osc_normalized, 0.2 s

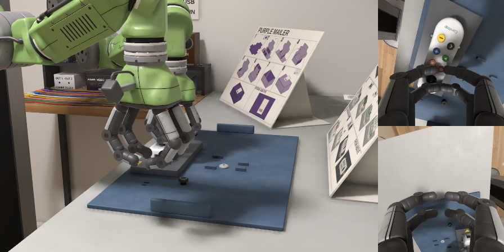R 460 -307 109, 0 0 -100, -98 18 0, 13, tips 19 -15 131, 18 14 130, -18 14 130, -18 -14 130. L 404 -20 52, 0 0 -100, 94 35 0, 6, tips 19 11 131, 18 -11 131, -18 -6 129, -18 6 129. Base. Camera 692 -898 331, -27 93 -25, 96 28 -1

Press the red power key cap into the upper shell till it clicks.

[0.000, 0.000, 0.000, 0.000, 0.000, 0.000, 0.80, 0.000, 0.000, 0.000, 0.000, 0.000, 0.000, 0.000, 0.000, 0.000, 0.000, 0.000, 0.000, -0.002, 0.001, 0.028, 0.000, 0.000, 0.000, 1.00, 0.000, 0.000, 0.000, 0.000, 0.000, 0.000, 0.000, 0.000, 0.000, 0.000, 0.000, 0.000, 0.000, 0.000, 0.000]
